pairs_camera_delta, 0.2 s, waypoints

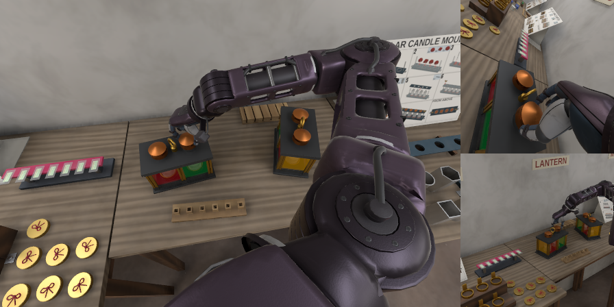R -115 -42 544, 1 51 86, -94 -28 18, 24, tips 18 14 105, 18 64 105, 6 37 53, -8 36 47, -19 35 43. Base. Head -40 55. Camera 578, 0 -57 -82

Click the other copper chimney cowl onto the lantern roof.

position x=+1 y=+4 z=+6 grip=-15 thumb thumb_x=+1 thumb_y=+30 thumb_z=-9 index index_x=-1 index_y=-30 index_z=-11 middle middle_x=+0 middle_y=+0 middle_z=+0 ring ring_x=+0 ring_y=+0 ring_z=+0 little little_x=+0 little_y=+0 little_z=+0 | base forward=+0 left=+0 turn_left=+0.0
